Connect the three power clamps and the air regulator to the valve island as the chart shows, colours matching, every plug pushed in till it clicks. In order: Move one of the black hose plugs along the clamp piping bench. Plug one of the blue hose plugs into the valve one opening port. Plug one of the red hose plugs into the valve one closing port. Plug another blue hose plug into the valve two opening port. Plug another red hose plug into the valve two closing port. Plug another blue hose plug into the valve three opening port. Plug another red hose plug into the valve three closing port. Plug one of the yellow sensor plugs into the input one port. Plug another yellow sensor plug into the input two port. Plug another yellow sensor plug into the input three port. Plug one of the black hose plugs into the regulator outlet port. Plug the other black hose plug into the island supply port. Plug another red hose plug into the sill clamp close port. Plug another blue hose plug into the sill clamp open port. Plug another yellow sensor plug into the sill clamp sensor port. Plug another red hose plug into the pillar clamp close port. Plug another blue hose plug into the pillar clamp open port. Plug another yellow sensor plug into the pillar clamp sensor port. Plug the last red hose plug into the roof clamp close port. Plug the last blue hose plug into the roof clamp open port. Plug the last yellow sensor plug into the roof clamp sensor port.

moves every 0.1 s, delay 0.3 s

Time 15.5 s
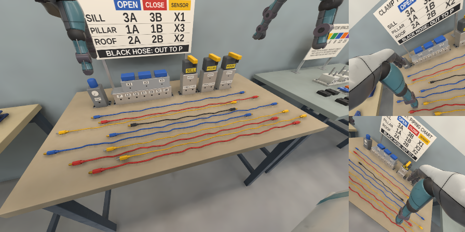C541 R569514341500600500457500590119t521486652i530630654m506630655e664493246 L441525337500600501543501410119t521514652i530370654m506370654e366528264 E474541

hold
Li499500500m500502500
Li497500500m500524498
Li494500500m500554482
Li493500499m502567454
Lm503549448
Lm502521463
Lm501505485
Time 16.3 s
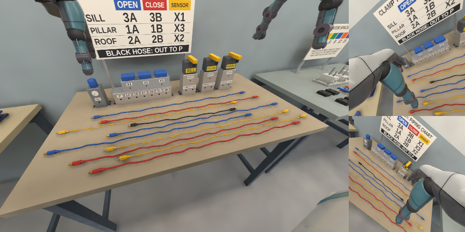C541 R569514341500600500457500590119t521486652i530630654m506630655e664493246 L441525337500600501543501410103t521514652i525371653m505411645e366528264 E474541

Lm500502492
Lm500501494
Ri499500500m500498500
Ri497500500m500476498
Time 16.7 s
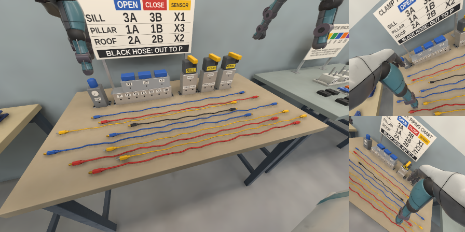C541 R569514341500600500457500590119t521486652i530630654m506630655e664493246 L441525337500600501543501410084t521514652i522375654m508445599e366528264 E474541

Ri494500500m501446482
Ri493500499m502433454
Rm502451448
Rm502478462
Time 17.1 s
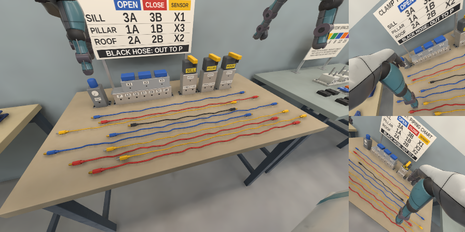C541 R569514341500600500457500590115t521486652i528629654m506615654e664493246 L441525337500600501543501410083t521514652i522375654m508446593e366528264 E474541

hold
Rm501498492
Rm500500495
B500501500
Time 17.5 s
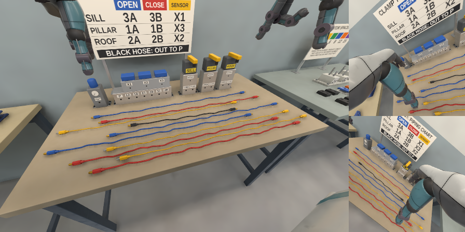C541 R569514341500600500457500590083t521486652i522626654m508555600e664493246 L441525337500600501543501410083t521514652i522375654m508446593e366528264 E474541

B499504499
Rm500500499 B498508497
B497513496
B496517495
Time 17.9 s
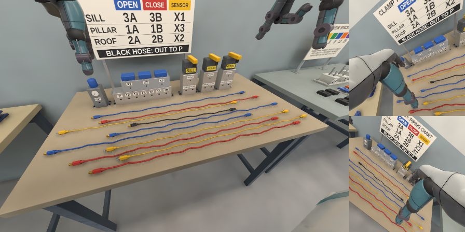C541 R569514341500600500457500590083t521486652i522625654m508554594e664493246 L441525337500600501543501410083t521514652i522375654m508446593e366528264 E474541

B495520494
B494524493
B493527492
B492530491
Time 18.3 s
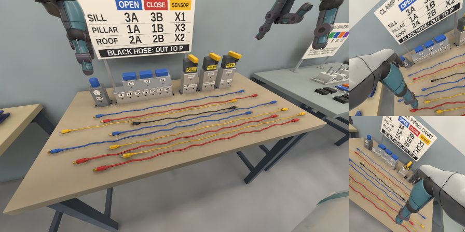C541 R569514341500600500457500590083t521486652i522625654m508554593e665493247 L441525337500600500543501410083t521514652i522375654m508446593e366528264 E474541

B492533490
B492536489
B491537489
B490538488
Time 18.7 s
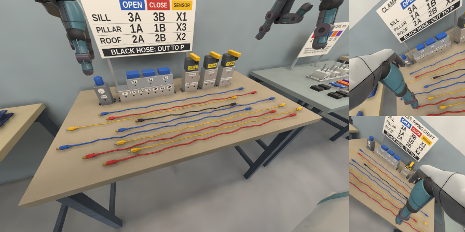C541 R569514341500600500457500590083t521486652i522625654m508554593e665493248 L441525337500600500543500410083t521514652i522375654m508446593e367528264 E474541

B490540488
B491541488
B491541488
B490540488
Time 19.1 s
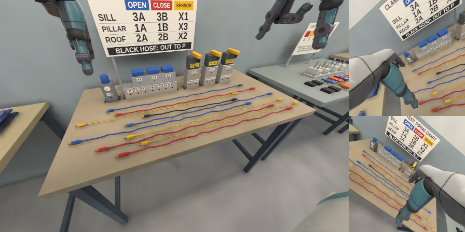C541 R569514341500600500457500590083t521486652i522625654m508554593e666493248 L441525337500600500543500410083t521514652i522375654m508446593e367528264 E474541

B490539488
B491538489
B491536489
B491534489
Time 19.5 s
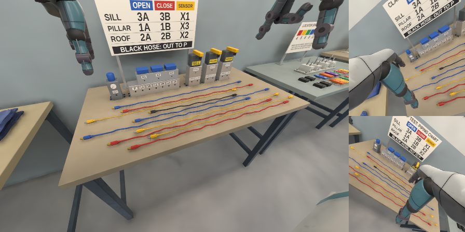C541 R569514341500600500457500590083t521486652i522625654m508554593e666493248 L441525337500600500543500410083t521514652i522375654m508446593e367528265 E474541

B492532490
B493529491
B494526492
B495523493
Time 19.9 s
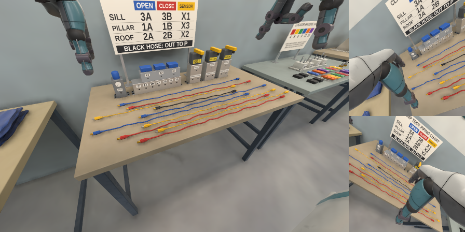C541 R569514341500600500457500590083t521486652i522625654m508554593e665493248 L441525337500600501543501410083t521514652i522375654m508446593e367528265 E474541

B495519495
B496515496
B497511497
B499507498
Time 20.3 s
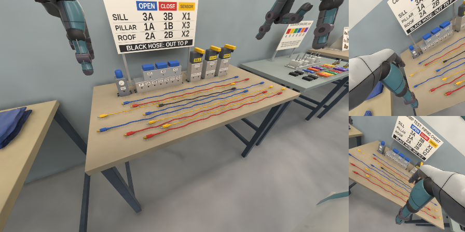C541 R569514341500600500457500590083t521486652i522625654m508554593e665493247 L441525337500600501543501410083t521514652i522375654m508446593e366528264 E474541

hold
hold
hold
hold
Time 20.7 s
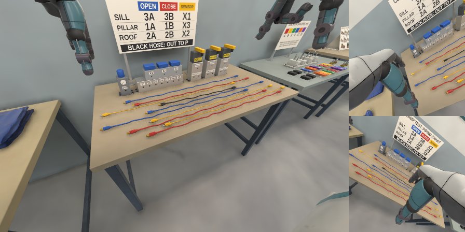C541 R569514341500600500457500590083t521486652i522625654m508554593e664493247 L441525337500600501543501410083t521514652i522375654m508446593e366528264 E474541

hold
hold
hold
hold
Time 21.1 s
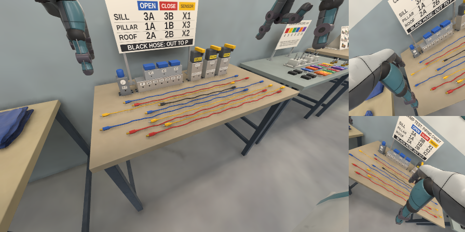C541 R569514341500600500457500590083t521486652i522625654m508554593e664493246 L441525337500600501543501410083t521514652i522375654m508446593e365528264 E474541

hold
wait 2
R500497500e503505505 L500497500
R500491499e506510514 L500491499e501492500
R501483499e507509520 L501482499e502485499
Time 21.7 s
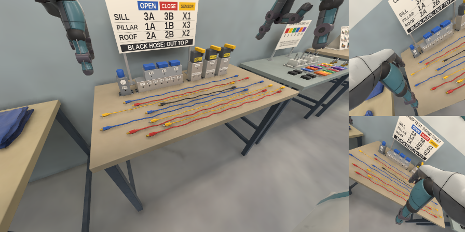C541 R569514341500600500457500590083t521486652i522625654m508554593e664493246 L441525337500600501543501410083t521514652i522375654m508446593e366528264 E474541

R501477499500500500500e505503522 L501475500e503480499
R500474500e503497520 L501473500501500500500e504478500
R499477500e502494516 L500477500e503480499
R499481500e502492511 L500481500e502483499
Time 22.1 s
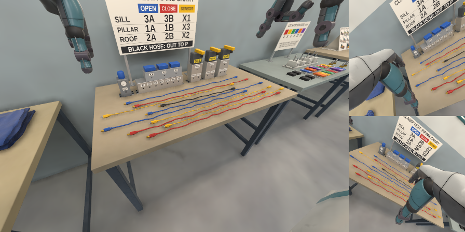C541 R569513342500600500457500590083t521486652i522625654m508554593e665500252 L441523337500600501543501410083t521514652i522375654m508446593e366529264 E474541

R500482500e502491509 L500482500e502483499
R500482500e502491510 L500482500e502483498
R500480500e501490511 L500479500e502481498
R500480500e501490511 L500479500e502481499
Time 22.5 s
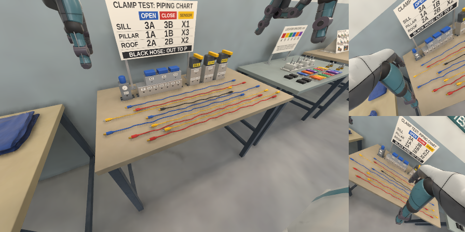C541 R568511343500600500457500590083t521486652i522625654m508554593e666506260 L440522339500600501543501410083t521514652i522375654m508446593e366529266 E474541

R500481501e500491512 L499482500e502483498
R499486501e501494513 L499488501499500500500e501486497
R499495502e500500512 L499496502
Re500503507
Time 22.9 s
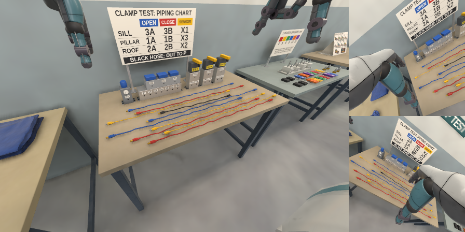C541 R567512345500600500457500590083t521486652i522625654m508554593e665510267 L439522341500600501543501410083t521514652i522375654m508446593e366530267 E474541

hold
hold
hold
E501500
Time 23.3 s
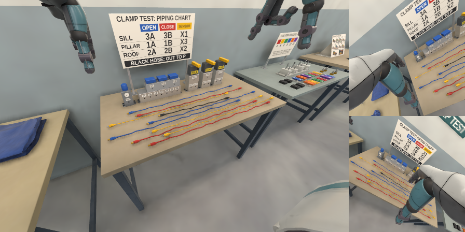C541 R567515347500600500457500590083t521486652i522625654m508554593e665515272 L438526343500600500543500410083t521514652i522375654m508446593e366532268 E474541

E516499
E543498
E570497
E582497
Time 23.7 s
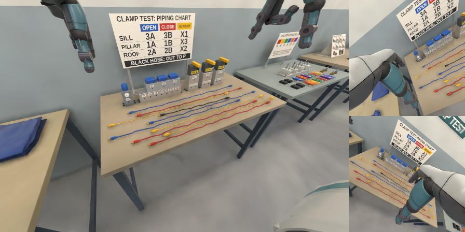C541 R567514347500600500458500591083t521486652i522625654m508554593e665515272 L439526343500600500543500410083t521514652i522375654m508446593e366531268 E475541

E570498
hold
hold
hold
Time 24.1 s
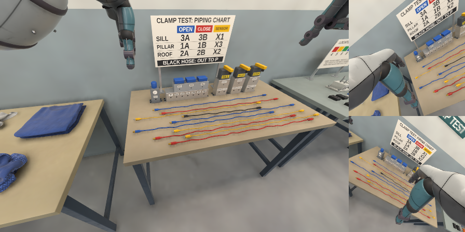C540 R595515325500600500483500598083t521486652i522625654m508554593e670515227 L470526355500600500518500402083t521514652i522375654m508446593e381532301 E490540

hold
hold
hold
hold
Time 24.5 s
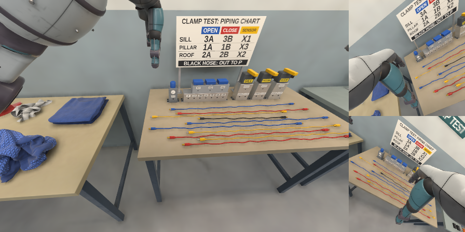C540 R605515314500600500493500600083t521486652i522625654m508554593e669515208 L484526357500600500507500400083t521514652i522375654m508446593e389532313 E496540

hold
R498501501499500501500
R495503502499500503500
R492505504499501506500
R488507505499501509500e501506505
R484509506497501511500e502506505
R480509506497501514500e501507508
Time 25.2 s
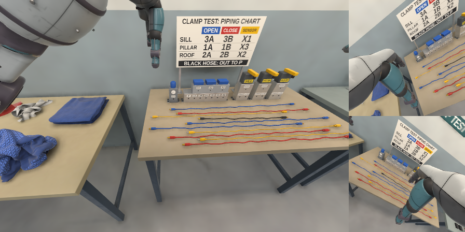C540 R604516314497600499494501600083t521486652i522625654m508554593e669516209 L484526357500600501507500400083t521514652i522375654m508446593e389532314 E496540

R476510508496502516500e503511509
R472511509495503519500
R469512509493504522500
R466510509491504524500
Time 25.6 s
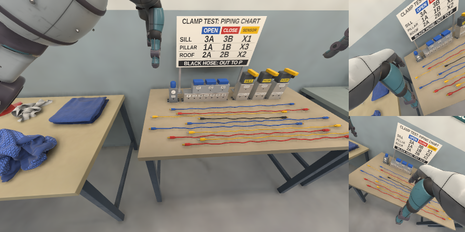C540 R596519317480598496495503600083t521486652i522625654m508554593e670518211 L484526357500600501507500400083t521514652i522375654m508446593e389532314 E496540

R464509509489505526500
R461507510486506528500
R460505510484506530500
R459503511481507531500e501519519
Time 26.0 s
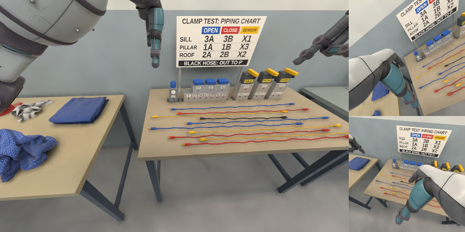C540 R581523320451586487498514599083t521486652i522625654m508554593e671524217 L484526357500600501507501400083t521514652i522375654m508446593e389531314 E496540

R460500512478508532500e500521520
R460498513475508533500
R462497515472509534500e498521521
R464496517468509534500e498520522
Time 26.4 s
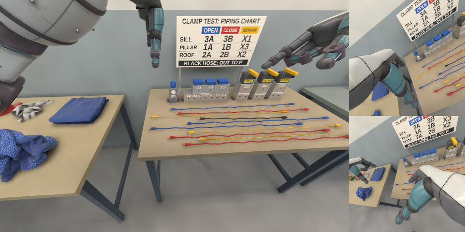C540 R563523324419553476497537593083t521486652i522625654m508554593e672532226 L484526357500600501507501400083t521514652i522375654m508446593e389531314 E496540

R466497520464508534500e497520522
R468498523461508533500e495522524
R470501527457507532500e493524527
R472506530454506531500e491524528
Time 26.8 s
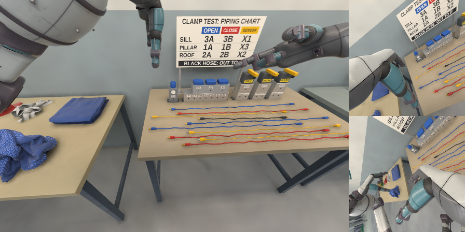C540 R547520330403499476481568571083t521486652i522625654m508554593e671543236 L484526357500600501507501400083t521514652i522375654m508446593e389531314 E496540

R473512532451505530500e490524528
R473519533449504529500e488523528
R472526534446503527500
R472533534445503525500
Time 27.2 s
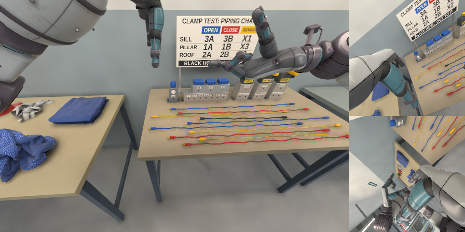C540 R535518342415448502450583525083t521486652i522625654m508554593e668552248 L484526357500600500507500400083t521514652i522375654m508446593e389531314 E496540

R471540532443502524500
R472544530443502523500
R474545528443503522500
R478545526444505521500
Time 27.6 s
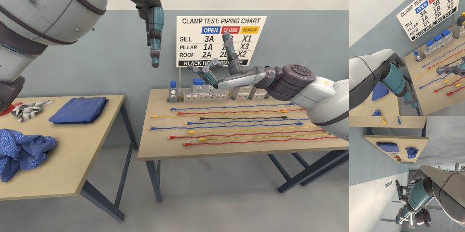C540 R524529358439440551422555471083t521486652i522625654m508554593e662563260 L484526357500600500507500400083t521514652i522375654m508446593e389531314 E496540

R484542525444508521500
R494536524447511520500
R504528523451513518500
R513521521455515517500
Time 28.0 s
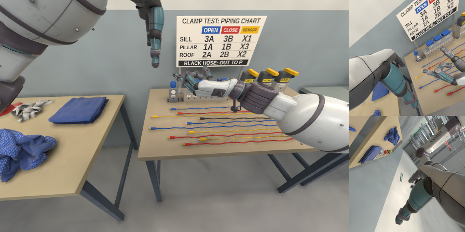C540 R515549372456482588411493454083t521486652i522625654m508554593e655571270 L484526357500600500507500400083t521514652i522375654m508446593e389531314 E496540

R519514518459517516500
R523511514463518514500e499493504
R524508510466518513500e501489503
R524507506468518513500e502488502
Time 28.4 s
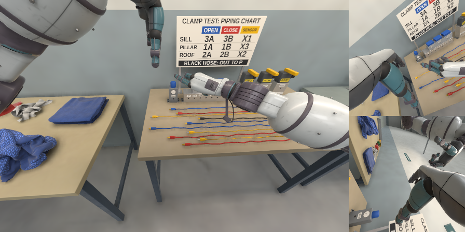C540 R517562381471535589415449492083t521486652i522625654m508554593e652572276 L484526357500600500507500400083t521514652i522375654m508446593e389531314 E496540

R523508502469518512500
R522507498471518511500
R520507494473517510500
R518507492475517509500
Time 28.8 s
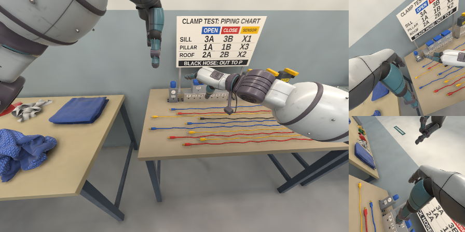C540 R527568384480570569430441540083t521486652i522625654m508554593e652569277 L484526357500600500507500400083t521514652i522375654m508446593e389531314 E496540

R516505490477516508500
R514505488478515507500
R513504487480514506500
R512503487482514505500
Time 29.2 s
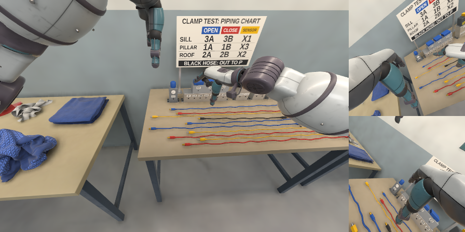C540 R535572380481588543452454575083t521486652i522625654m508554593e652566278 L484526357500600500507500400083t521514652i522375654m508446593e389531314 E496540

R511502487483513504500
R510502487485511503500
R509501487487509502500
R508501488488508502500
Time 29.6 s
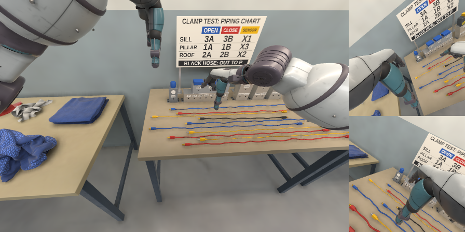C540 R540574374479595521473474593083t521486652i522625654m508554593e652565278 L484526357500600500507500400083t521514652i522375654m508446593e389531314 E496540

R507500490490508501500
R506500492492507501500
R504499493493505501500
R503500494495503500500
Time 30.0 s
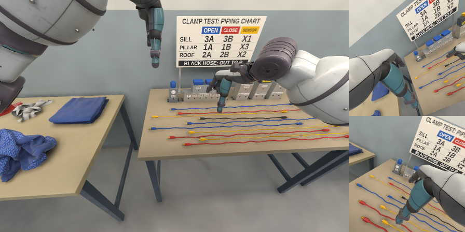C540 R544575368477597506487491599083t521486652i522625654m508554593e652563279 L484526357500600500507500400083t521514652i522375654m508446593e389531314 E496540

R502500496497502500500
R501500498498501500500
hold
hold
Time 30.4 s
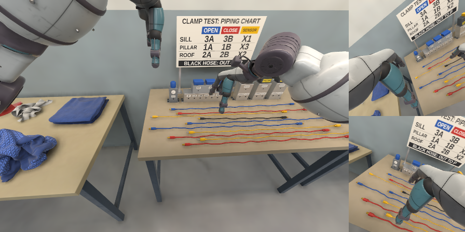C540 R545575365476597500493499600083t521486652i522625654m508554593e652562279 L484526357500600500507500400083t521514652i522375654m508446593e389531314 E496540

hold
R505510508t500503501i499496501 Lt500497501i499503501
R510521517t500506501i499493500 Lt500494501i499507500
R516531525500501501500t500509501i500491500 Lt500491501i500510500
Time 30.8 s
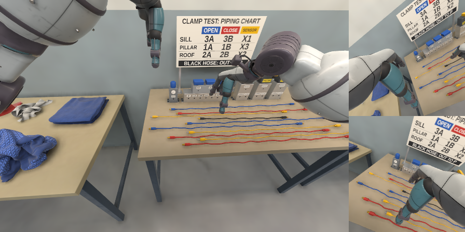C540 R545575364476597498494500600083t521486652i522625654m508554593e652562279 L484526357500600500507500400083t521514652i522375654m508446593e389531314 E496540

R518535529501501502500t500510500i500491499 Lt500490501i500510500
R519539531502501503500t500511500i500491499 Lt500490500i500509500
R518540531502502503500t500511500i500490500e502511492 Lt500489500i500510500
R518540531502502503500t500511500i500490496e500511495 Lt500489500i500510495
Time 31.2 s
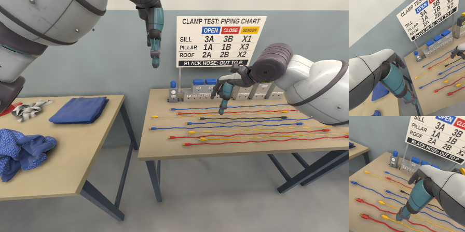C540 R550584372475597498495500600071t522494653i521616655m508554593e652564278 L484526357500600501507501400071t522506653i521384655m508446593e389531314 E496540

R516541531502502503500t500510499i501490490e498513498 Lt500490499i501510490
R512544530502502503500t500510494i502490485e495518500 Lt500490495i502509486
R507544529502502503500t502511487i503491485e492518504 Lt501489487i503509485
R500542525502501503500t502511482i502491491 Lt502489483i502509490
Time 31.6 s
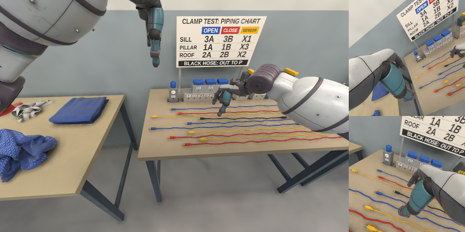C540 R557600385471596500496499600050t522507653i522602652m508554593e653569276 L484526357500600501507501400051t522493653i522398652m508446593e389531314 E496540

R493539520501501502500i502491496 Lt502492485i502509495
R487530512501501501500t500507492i501491499 Lt501493491i501510499
R486520506t500508497 Lt500492497i501505500
R490510501t500510499 Lt500491499i500504500
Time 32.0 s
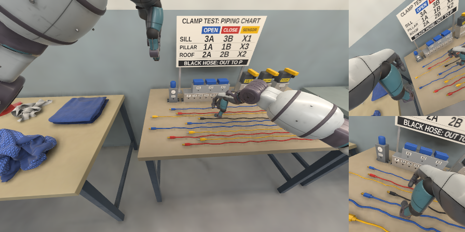C540 R559617396467594502498497600029t524522638i525590636m508554593e649576277 L484526357500600501507501400030t524478639i525410636m508446593e389531313 E496540

Lt500493500
Rt500497500i500497500 Lt500498500
Rt501500499i501493498m500500497 Lt500499500
Rt500499500i500499500m500501500 Lt500502500
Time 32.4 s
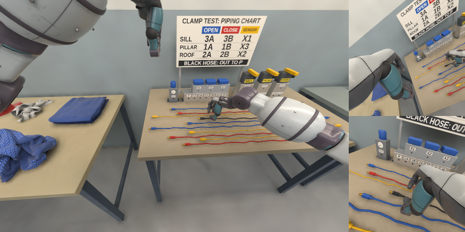C540 R554624398466594502498497600016t524532633i526582635m508554593e646582280 L484526357500600500507500400017t524469633i526417635m508446593e389531313 E496540

Rt500503500i500502500m500500501 Lt500499499i500503499m500500499
Rt500503501 Lt500499500i500501500m500499500
R500500500 Lt500499500i500501500
R499501500 Lt500499500i500499500
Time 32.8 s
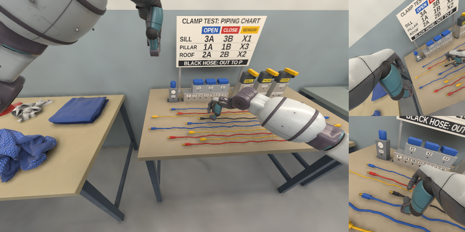C540 R554624398466594503499497600014t524532633i526579635m508555592e646582280 L484526357500600500507500400015t524468633i526418635m508446593e389531314 E496540

R492503500 Li500499500
R484507500500500501500 Lt500499500
R481513500
R484518501
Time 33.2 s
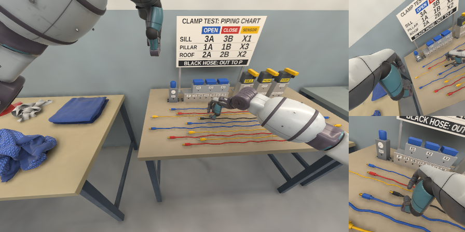C540 R554625398466594503499496600013t524534634i526581635m508554593e645582280 L484526357500600501507500400014t524466633i526419635m508445593e389531314 E496540

R489519500
R495516500e497505500
R499508500e500500499
hold
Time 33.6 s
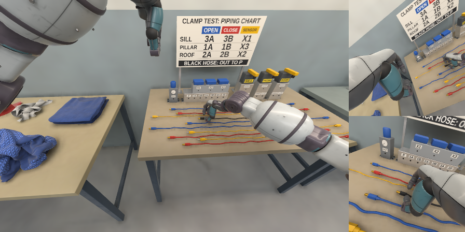C540 R547630398466594503498497600013t524534634i526581635m508554593e642586282 L484526357500600500507500400013t524466633i526419635m508445593e389531314 E496540

hold
R500501500
hold
Rt500500499
R500501500
